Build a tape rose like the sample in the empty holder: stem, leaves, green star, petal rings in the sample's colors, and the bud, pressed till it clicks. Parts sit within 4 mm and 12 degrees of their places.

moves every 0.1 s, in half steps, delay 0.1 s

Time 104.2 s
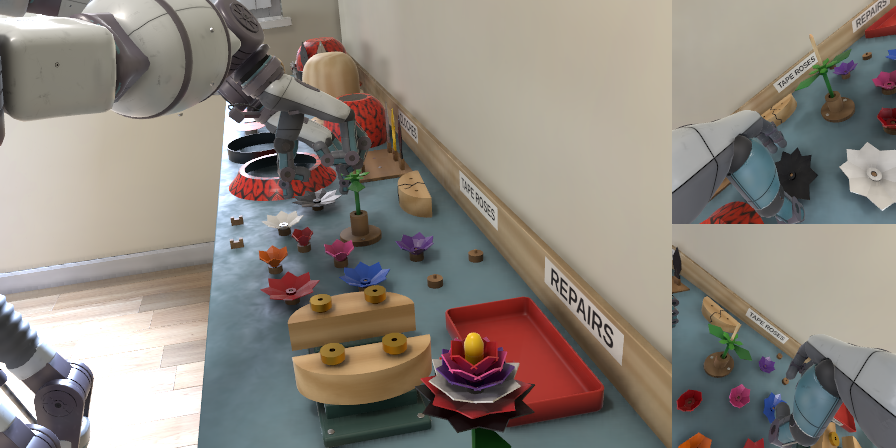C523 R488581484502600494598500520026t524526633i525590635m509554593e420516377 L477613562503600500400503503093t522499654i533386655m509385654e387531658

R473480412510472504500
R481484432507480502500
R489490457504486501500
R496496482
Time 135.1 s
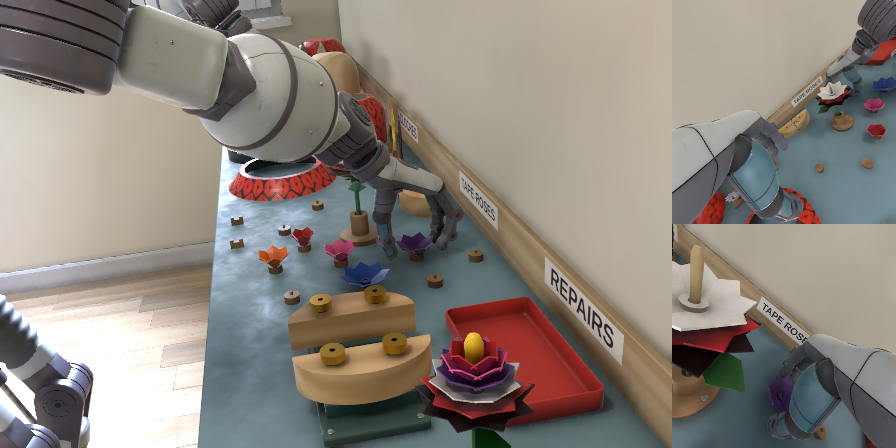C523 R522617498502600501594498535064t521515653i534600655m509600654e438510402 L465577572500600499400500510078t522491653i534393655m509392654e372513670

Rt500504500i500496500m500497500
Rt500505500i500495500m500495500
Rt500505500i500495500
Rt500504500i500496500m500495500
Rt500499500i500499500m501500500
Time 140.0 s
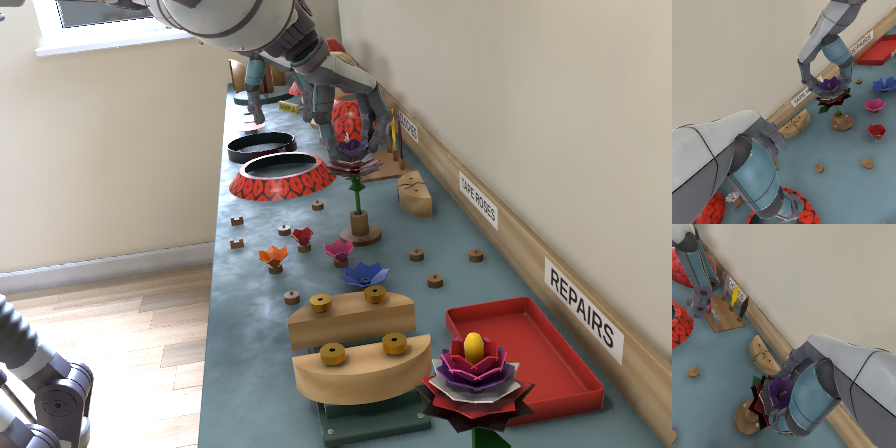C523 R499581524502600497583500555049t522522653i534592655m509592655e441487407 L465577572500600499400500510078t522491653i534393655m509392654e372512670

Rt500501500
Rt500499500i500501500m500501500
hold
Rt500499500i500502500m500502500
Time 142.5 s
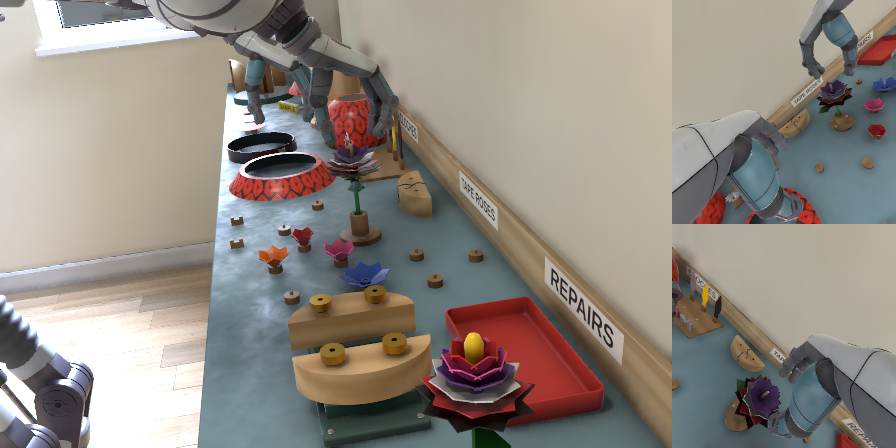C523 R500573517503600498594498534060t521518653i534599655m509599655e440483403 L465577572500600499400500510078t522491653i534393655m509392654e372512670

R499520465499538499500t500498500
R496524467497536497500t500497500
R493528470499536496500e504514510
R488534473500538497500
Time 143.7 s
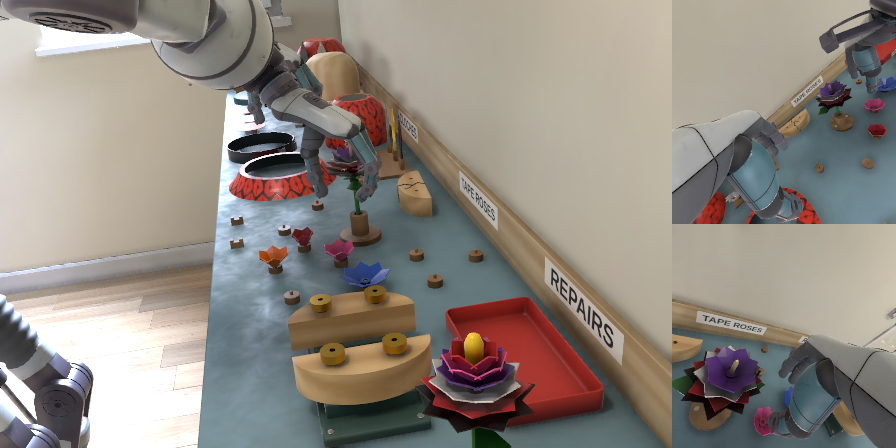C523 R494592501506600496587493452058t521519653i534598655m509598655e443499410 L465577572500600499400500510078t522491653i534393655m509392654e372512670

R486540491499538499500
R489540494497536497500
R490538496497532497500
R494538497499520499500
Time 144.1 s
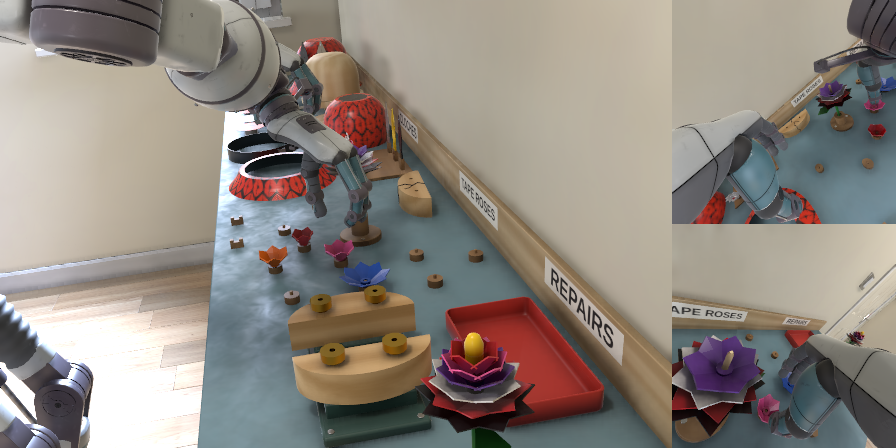C523 R491601499506600494570492429058t521519653i534598655m509598655e444508417 L465577572500600500400500510078t522491653i534393655m509392654e372512670

R499538499500510500500
R499522499
hold
R500500500
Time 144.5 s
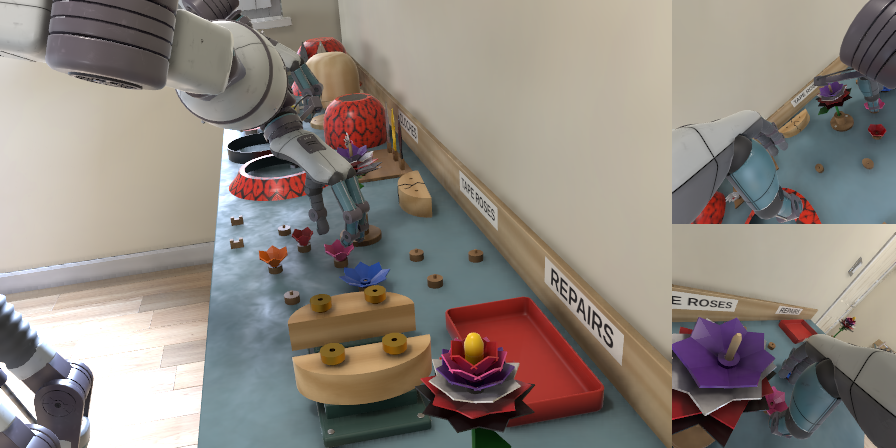C523 R490608498506600493562491422058t521519653i534598655m509598655e445514420 L465577572500600499400500510078t522491653i534393655m509392654e372512670

hold
hold
hold
R500514503500502500500
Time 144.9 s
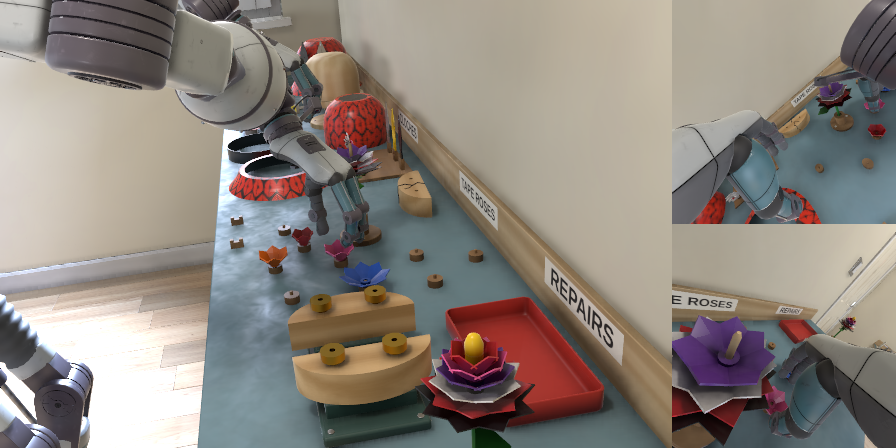C523 R490608498506600493563491422058t521519653i534598655m509598655e445514420 L465577572500600499400500510078t522491653i534393655m509392654e372512670

R499526504500504500500
R500534503500504500500
R501532501
R500530500
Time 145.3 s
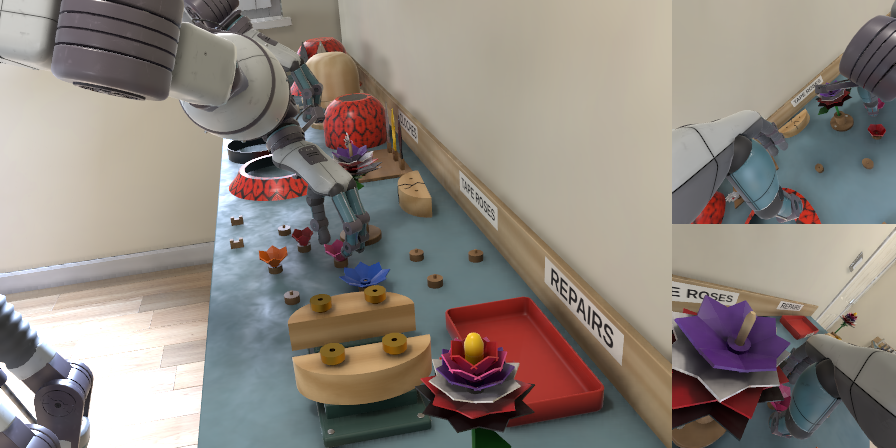C523 R490614499505600493561491421058t521519653i534598655m509598655e445517422 L465577572500600499400500510078t522491653i534393655m509392654e372512670

R500524500
R501512499
hold
hold
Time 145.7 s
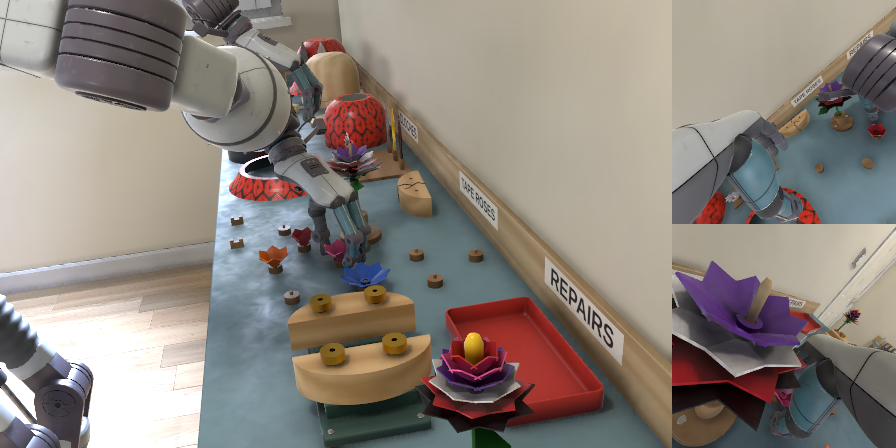C523 R490618499506600493561491421058t521519653i534598655m509598655e444520423 L465577572500600499400500510078t522491653i534393655m509392654e372512670

Rt500502500i500498500m500498500
Rt500505500i500494500m500495500
Rt500509500i500491500m500492500
Rt500505500i500494500m500495500
Rt500503500i500494500m500495500
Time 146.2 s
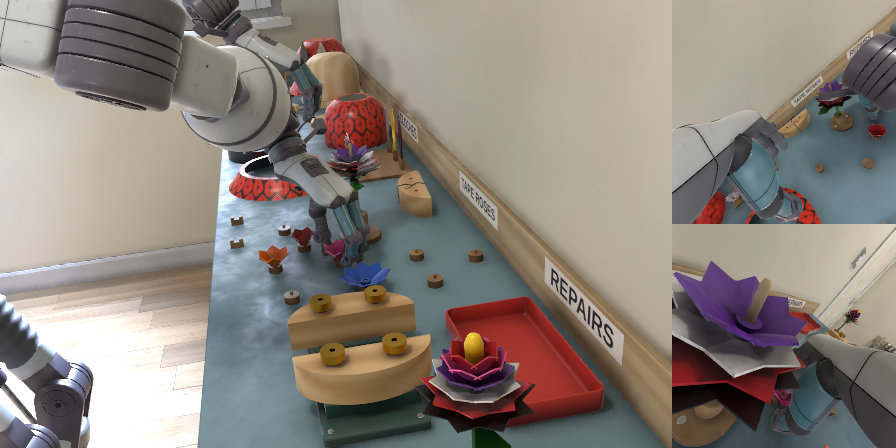C523 R490618499506600493561491421045t521525653i534590655m509591655e444520423 L465577572500600499400500510078t522491653i534393655m509392654e372512670

Rt500503500m500496500
hold
Rt500499500m500499500
Rt500499500m500499500
Rt500501500
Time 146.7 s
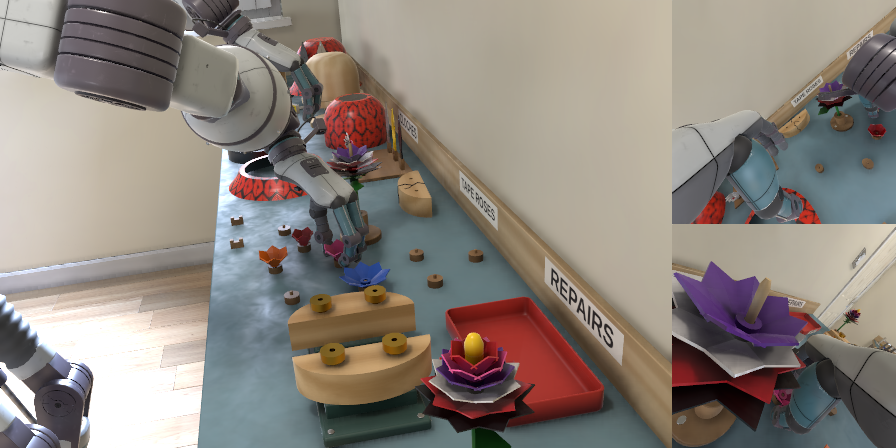C523 R490618499506600493561491421039t521527653i534586655m509587655e444520423 L465577572500600499400500510078t522491653i534393655m509392654e372512670

Rt500501500
Rt500501500
Rt500502500
hold
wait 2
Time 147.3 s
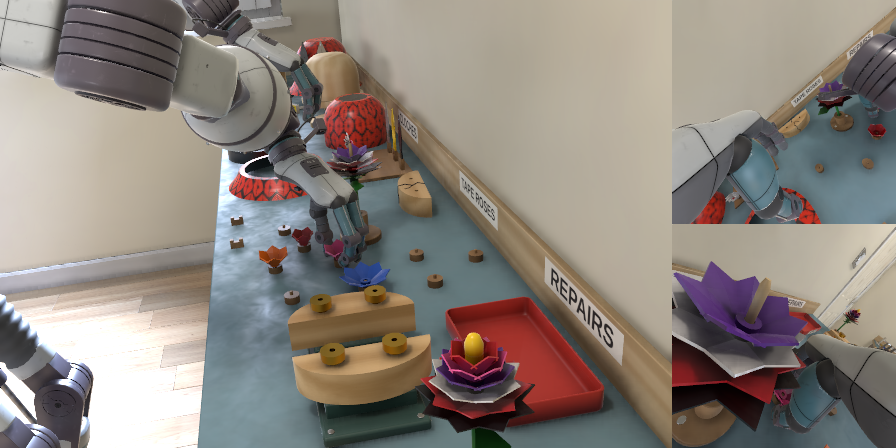C523 R490618499506600493561491421036t521529653i534586655m509586654e444520423 L465577572500600499400500510078t522491653i534393655m509392654e372512670

hold
R500486500
R500472500500496500500
R500466500500488500500
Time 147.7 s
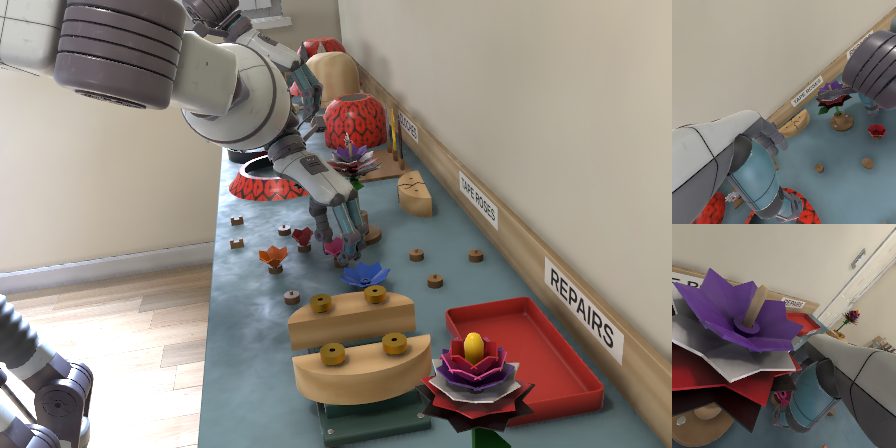C523 R490617499506600493561491421036t521529653i534586655m509586655e444519423 L465577572500600499400500510078t522491653i534393655m509392654e372512670

R499468499500482500500
R496462499500474500500
R499452499500466500500
R501450499500464500500
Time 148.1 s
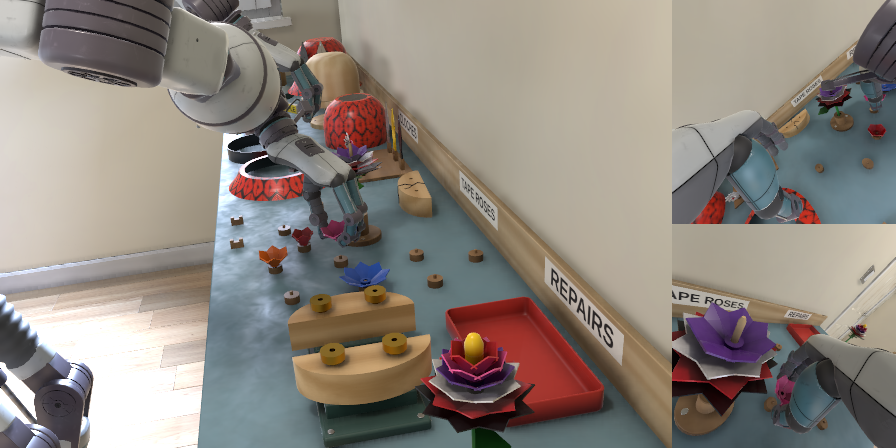C523 R490608499507600494573491432036t522529653i534586655m509586655e444513418 L465577572500600499400500510078t522491653i534393655m509392654e372512670

R504448501501464501500
R507448502501464501500
R510450504500462500500
R510452507500462500500
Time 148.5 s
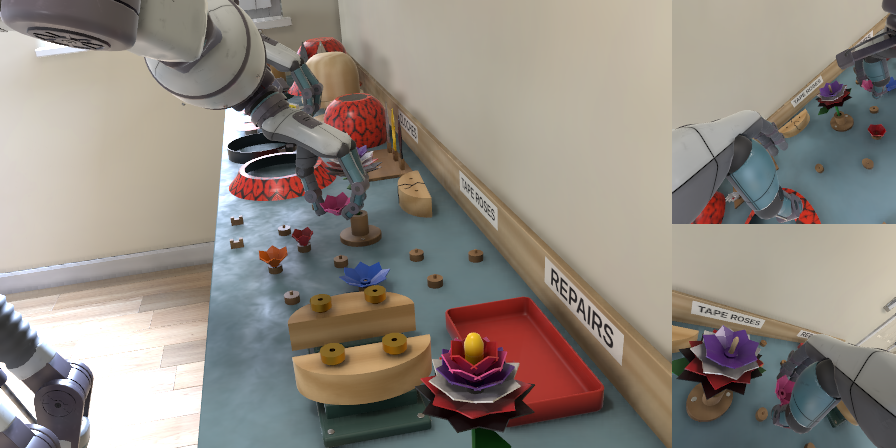C523 R491597499508600496589491455036t521529653i534586655m509586655e442502409 L465577572500600499400500510078t522491653i534393655m509392654e372512670

R513450510501464501500
R517452514501464501500
R517454517501464501500e488458476
R517456523501464501500
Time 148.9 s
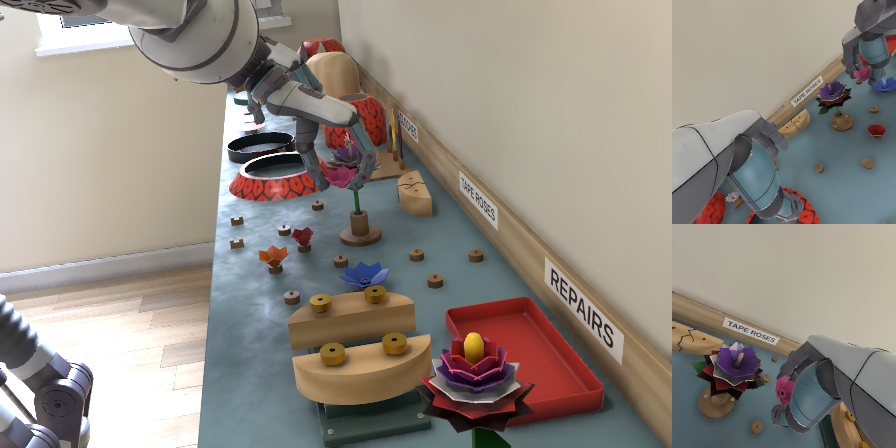C523 R494586502509600498598491482036t521529653i534586655m509586655e440493402 L465577572500600499400500510078t522491653i534393655m509392654e372512670

R518458527501462499500
R516464531501462499500
R516466534501464501500
R516468537501464501500
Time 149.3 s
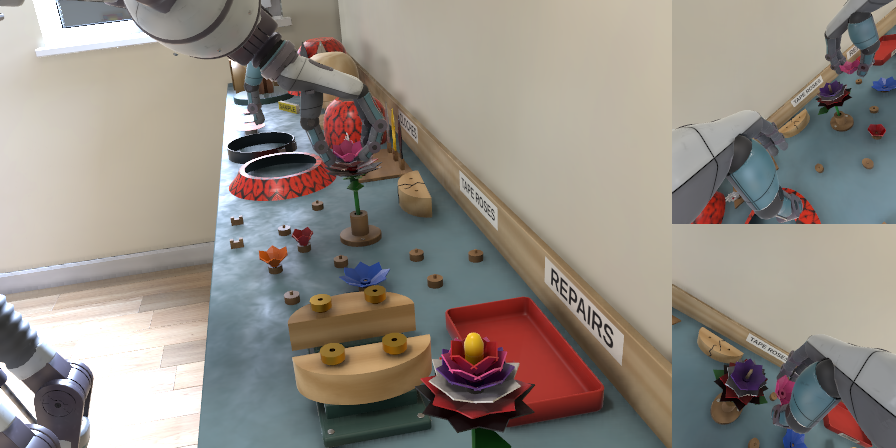C523 R497577508509600500599491511036t521529653i534586655m509586655e438486399 L465577572500600499400500510078t522491653i534393655m509392654e372512670

R515470541503464500500
R509474538503466500500
R509476533501472501500e503476509
R508482523501478501500e501478507
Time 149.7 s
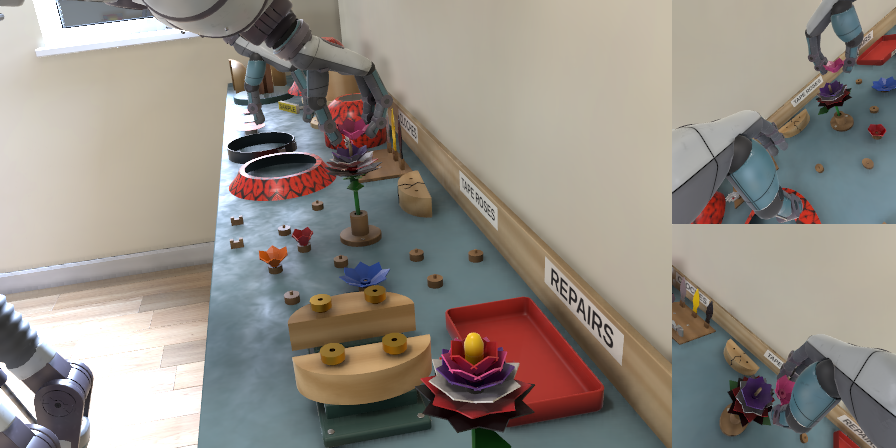C523 R500571517508600503593491536036t521529653i534586655m509586655e438481400 L465577572500600499400500510078t522491653i534393655m509392654e372512670

R505488514500484500500
R504490507501492499500
hold
hold
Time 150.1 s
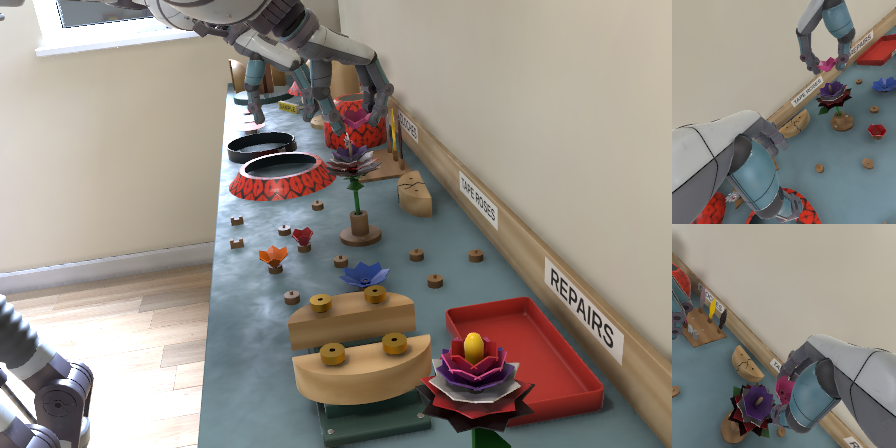C523 R501569520508600504589491545036t521529653i534586655m509586655e438477402 L465577572500600499400500510078t522491653i534393655m509392654e372512670

hold
hold
R488512511492500497500
R478522524483500494500
R478526529480500494500
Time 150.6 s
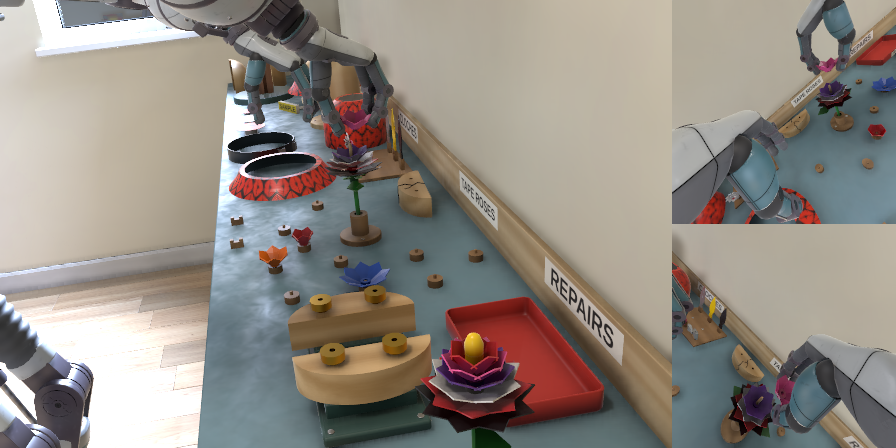C523 R500569520509600502589491545036t521529653i534586655m509586655e439478403 L465577572500600499400500510078t522491653i534393655m509392654e372512670

R485524522485500495500
R494520511492500497500
R499516501
R503510497
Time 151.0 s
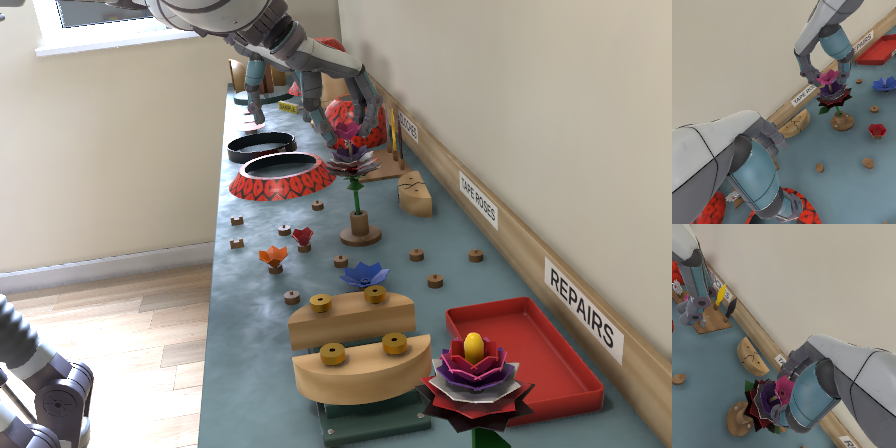C523 R497575525512599491589493546036t521529653i534586655m509586655e442478412 L465577573500600499400500510078t522491653i534393655m509392654e372512670

R504510499
R503512500
R501512501
R501512499
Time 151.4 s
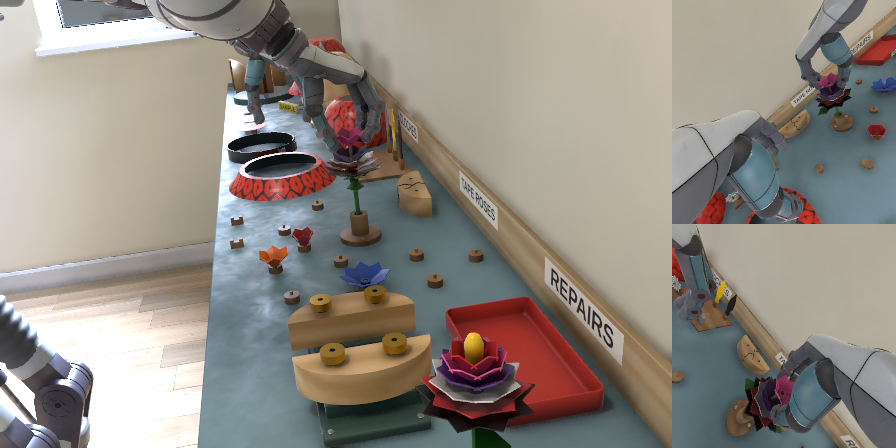C523 R498577524512599491589493546036t521529653i534586655m509586655e443480412 L465577572500600499400500510078t522491653i534393655m509392654e372512670

R501510496
R501506496
hold
hold
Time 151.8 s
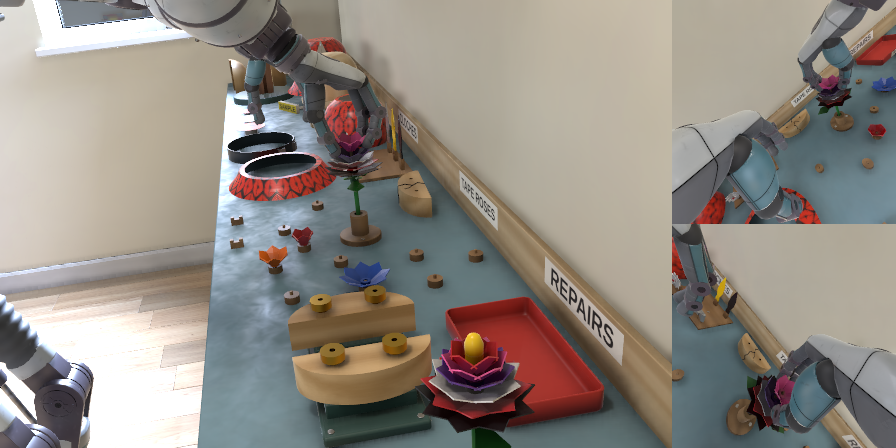C523 R498579524512599491589493546036t521529653i534586655m509586655e443481412 L465577572500600499400500510078t522491653i534393655m509392654e372512670

hold
Rt500497500i500504500m500504500 Lt500495500i500503500m500503500
Rt500493500i500507500m500507500 Lt500491500i500507500m500507500
Rt500490500i500510500m500510500 Lt500489500i500510500m500510500
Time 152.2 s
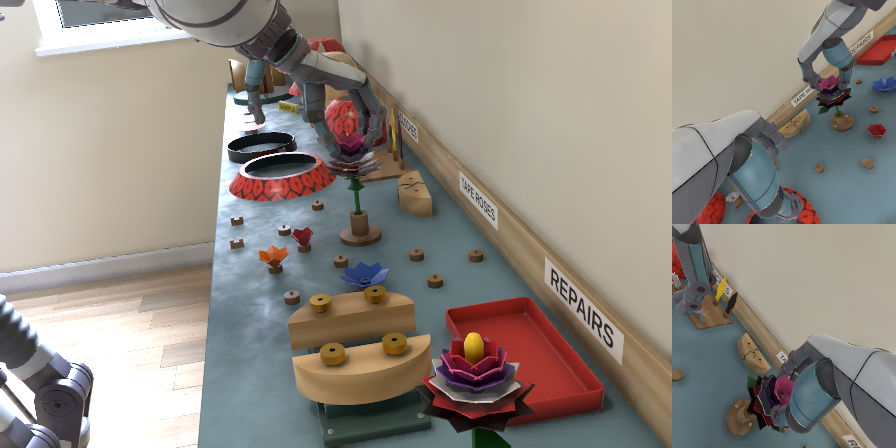C523 R498579524512599491589493546040t521528653i534588655m509588655e443481412 L465577572500600499400500510074t522489653i534395655m509394654e372512670

Rt500492500 Lt500489500i500511500m500511500
Lt500500501i500501500m500501500
Lt500497500i500502500m500502500
Lt499500500i500503500m500503500
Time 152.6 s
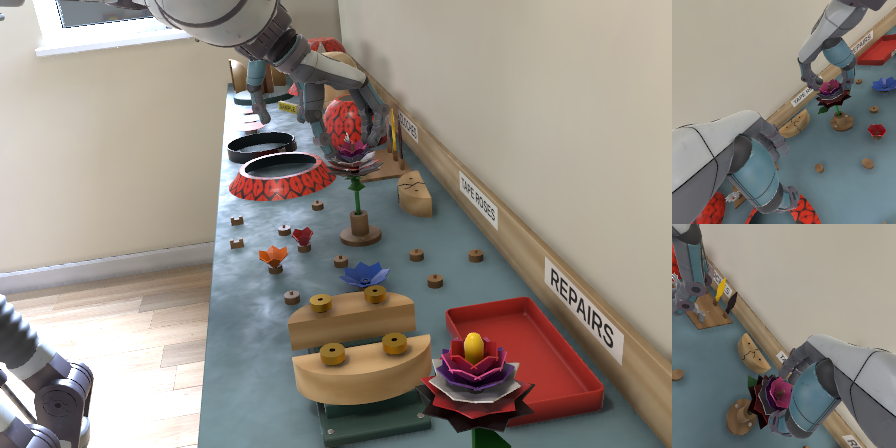C523 R498579524512599491589493546057t521519653i534597655m509597655e443481412 L465577572500600499400500510057t522480653i534403655m509403654e372512670

Lt500496500i500505500m500505500
Lt500499500i500501500m500501500
Lt500493499i500503499m500502499
Lt500498500i500501500m500501500
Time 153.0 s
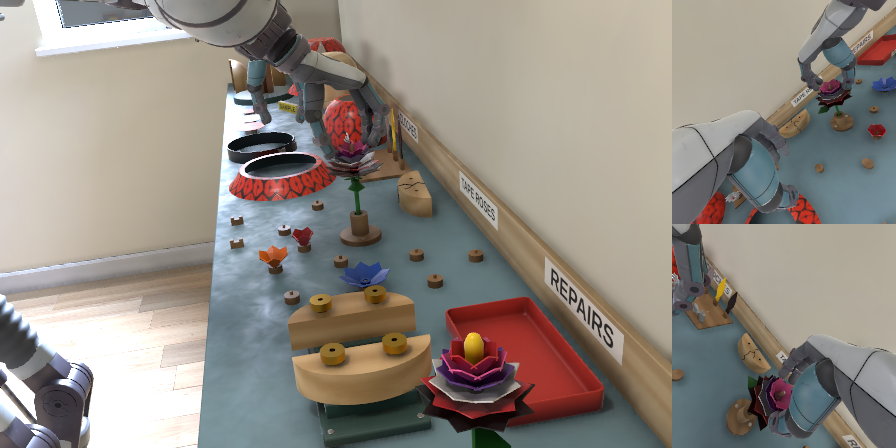C523 R498579524512599491589493546057t521519653i534597655m509597655e443481412 L465577572500600499400500510050t522477653i534407655m509406654e372512670

Lt500498500i500502500m500502500
Lt500502500i500500501m500500501
Lt500501500
L502504490500504500500i500499500
L503512472500510500500m500501500
L501524449499516499500
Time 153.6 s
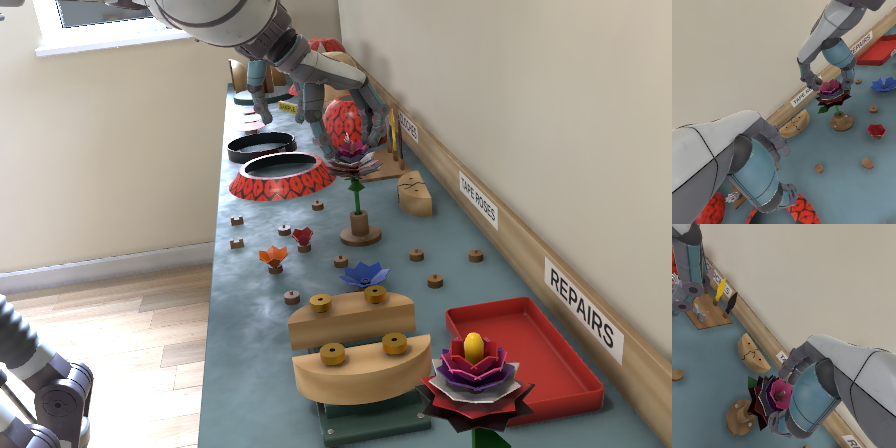C523 R498579524512599491589493546057t521519653i534597655m509597655e443481412 L465577572500600499401500511047t521476653i534408655m509407655e372512670

L500530428499522499500
R500492500 L497534416500526497500e550526471
R500478500 L493536409500528497500
R500470494e494474494 L492534408499528499500
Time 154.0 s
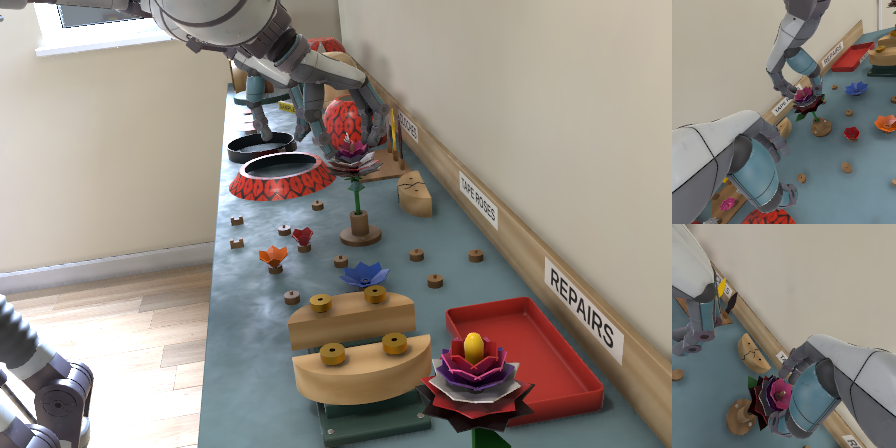C523 R498579524512599491589493546057t521519653i534597655m509597655e443481412 L465583557501600499403501526047t521476653i534408655m509408655e381518665

R497466486501502501500 L492534408497528497500
R491472464503502503500 L495534408497530497500
R483488436503502506500 L499534409499530499500e553528454
R479498415504502504500 L509532408499528499500e556522449
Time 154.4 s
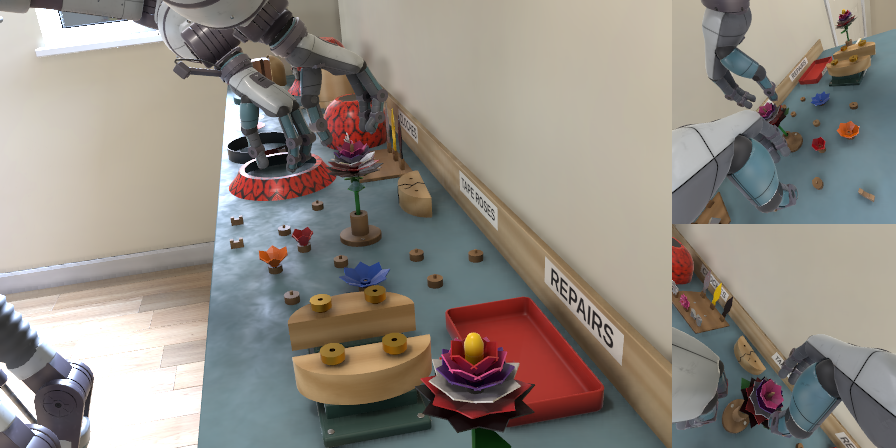C523 R497572520511599492589493545057t521519653i534597655m509597655e440476407 L463591537502600498411503546047t521476653i534408655m509408655e392525656

R478504402506504506500 L522534410499528496500e558522445
R476508401504504507500 L534538426497526497500
R474508403504504507500 L543544450499526499500
R475506405504504507500 L542542474497520497500
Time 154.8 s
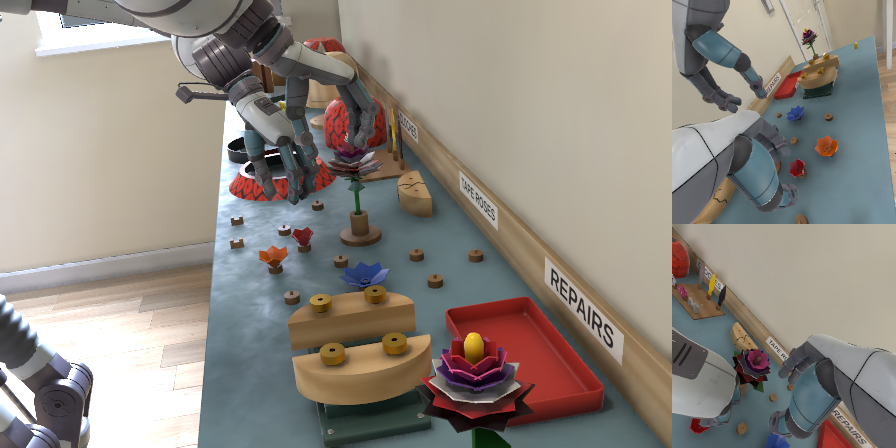C523 R492573500507600495590495543057t521519653i534597655m509597655e430476389 L467599518503600497423504564047t521476653i534408655m509408655e405530645

R475510405504504507500e435504421 L523540492
R476512406504504507500e434502425 L506532500499502499500
R476510409503504506500e433506431
R480512422503504506500e440508441
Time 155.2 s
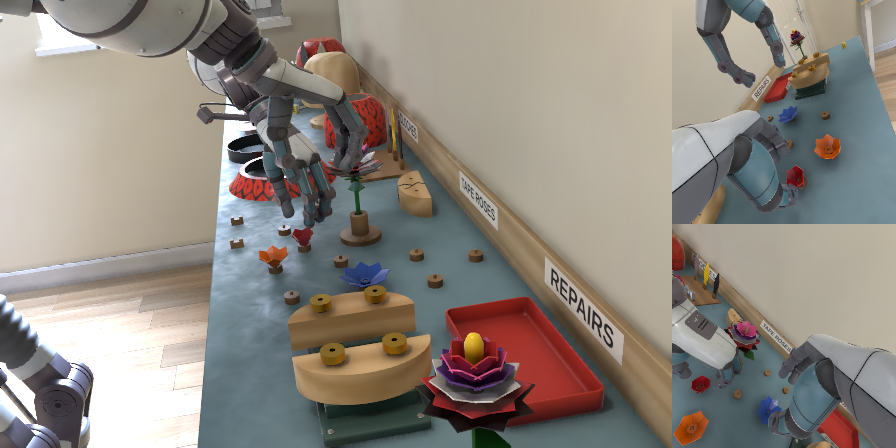C523 R486575479503600498592498540057t521519653i534597655m509597655e416478371 L473607515504600496430506571047t521476653i534408655m509408655e408533640

R486510442e454506458
R492506466e472502477
R499502487501500501500
L500502503
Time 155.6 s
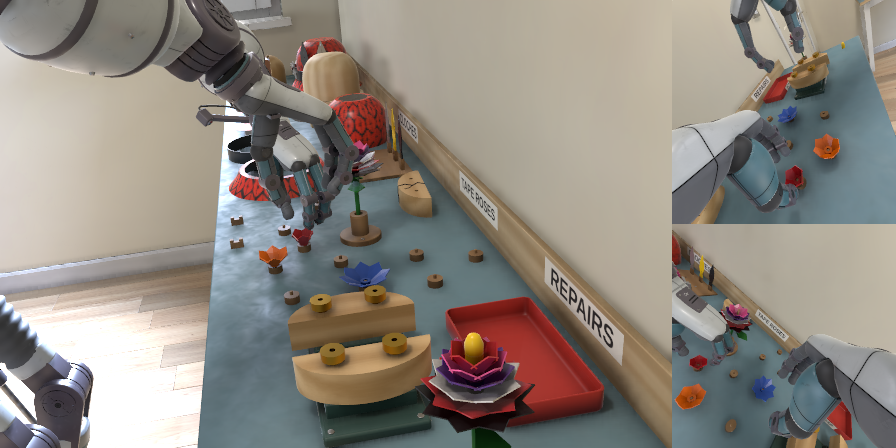C523 R483577466501600500592499538057t521519653i534597655m509597655e405480361 L472607514504600496430506571047t521476653i534408655m509408655e408533640

hold
R500500500
L499504499
L497518497
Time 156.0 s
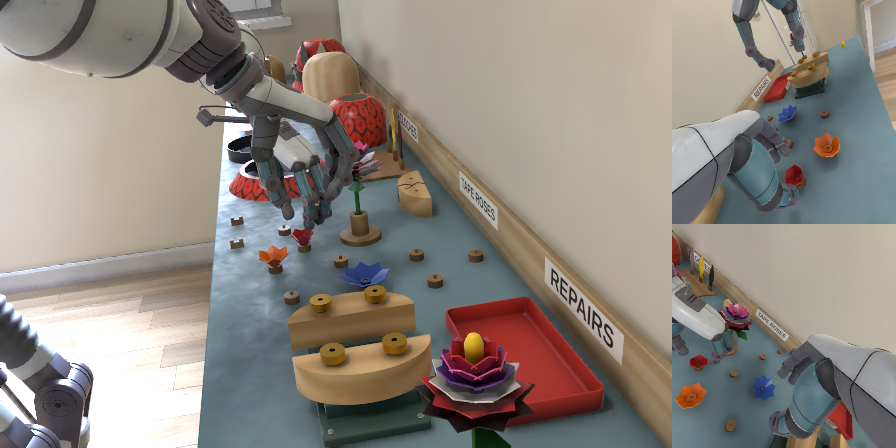C523 R483577466500600500592500538057t521519653i534597655m509597655e405480361 L472607515504600496430506571047t521476653i534408655m509408655e408533640

L499528499500498500500
L500530500
L500528500
L499524501
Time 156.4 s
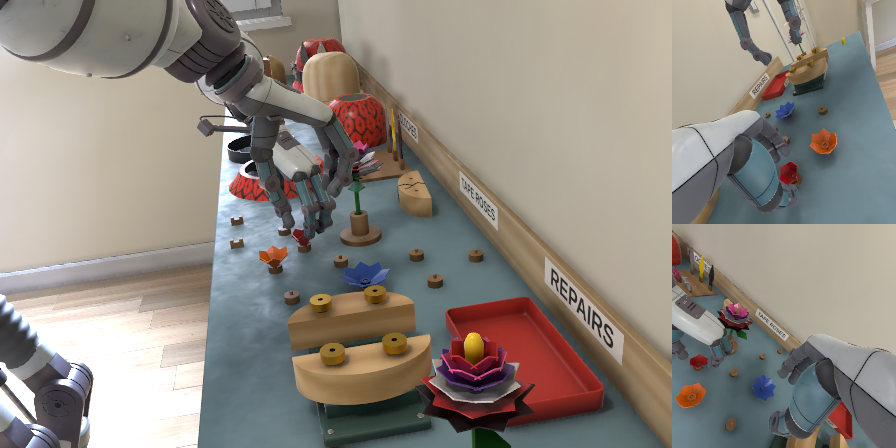C523 R483577466500600500592500538057t521519653i534597655m509597655e405480361 L472612514504600496429506570047t521476653i534408655m509408655e407536639

L499516501
L500508500
Le506494500
hold
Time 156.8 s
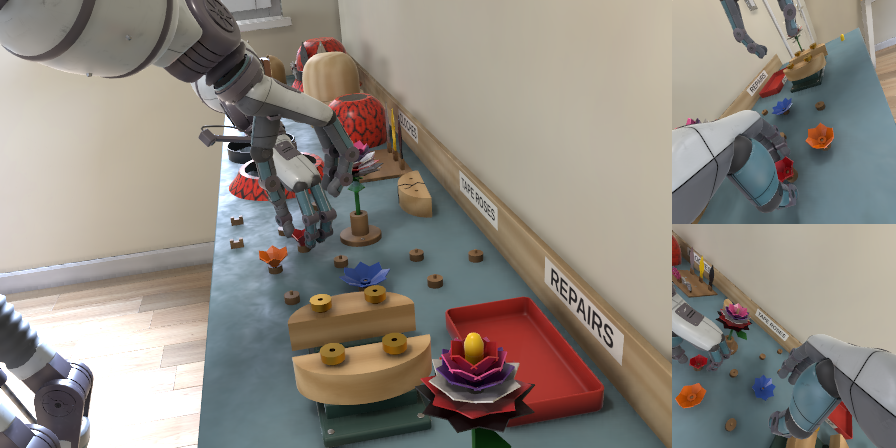C523 R483577466500600500592500538057t521519653i534597655m509597655e405480361 L472616514504600496429506570047t521476653i534408655m509408655e406538639

hold
hold
Lt500497500i500504500m500504500
Lt500496500i500506500m500506500
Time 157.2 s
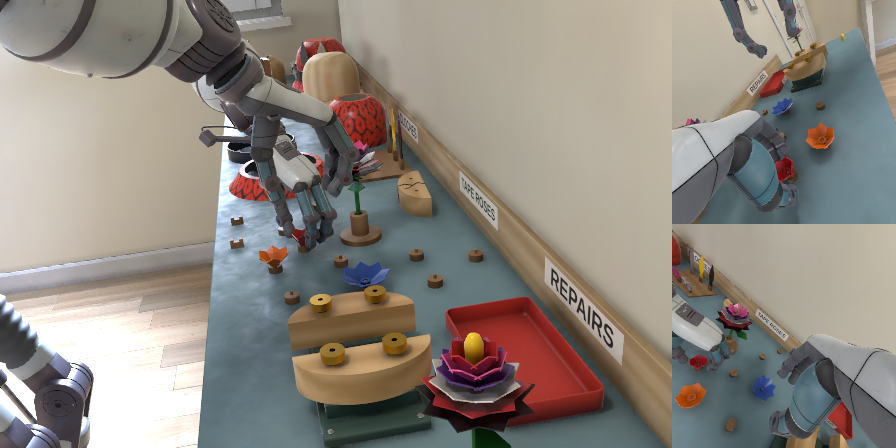C523 R483577466500600500592500538057t521519653i534597655m509597655e405480361 L472616514504600496429506570047t521476653i534408655m509408655e407537639

Lt500496500m500506500
Lt500496500i500506500m500506500
Lt500497500
Lt500497500
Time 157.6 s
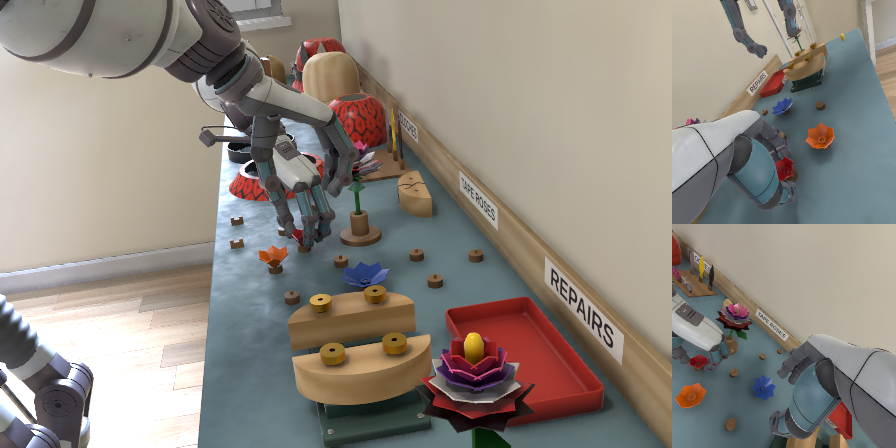C523 R483577466500600500592500538057t521519653i534597655m509597655e405480361 L472616514504600496429506570036t522471653i534414655m509415655e407537639

Lt500496500
Lt499500500i500501500
Lt500501500
Lt500498500
hold
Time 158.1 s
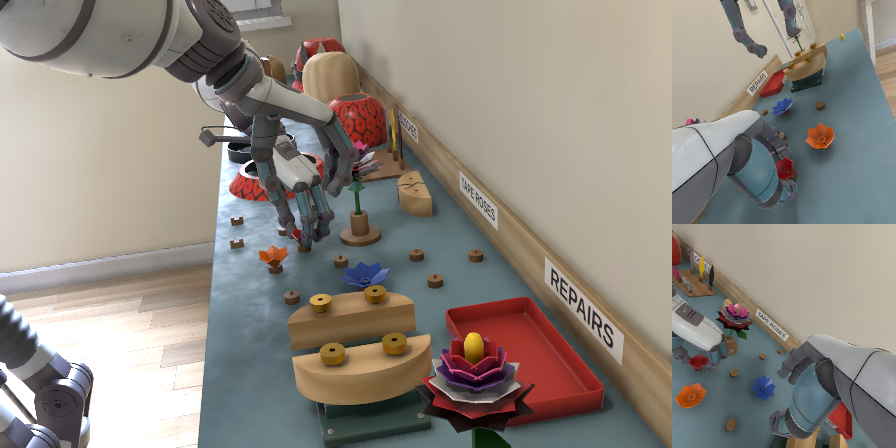C523 R483577466500600500592500538057t521519653i534597655m509597655e405480361 L472616514504600496429506570031t521469653i534418655m509418655e407537639

Lt500498500
hold
hold
L500486500
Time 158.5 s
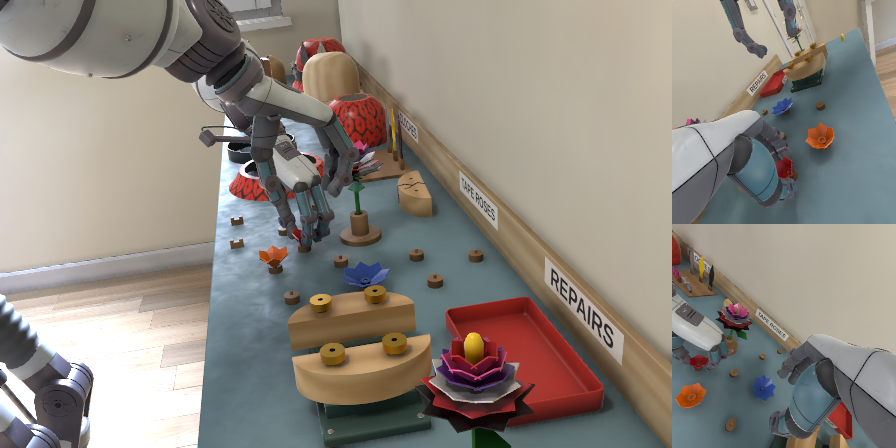C523 R483577466500600500592500538057t521519653i534597655m509597655e405480361 L472616514504600496429506570028t522467653i534418655m509418655e407537639

L499470499
L499456493500496500500
L499446487501494501500
L505428482501492501500
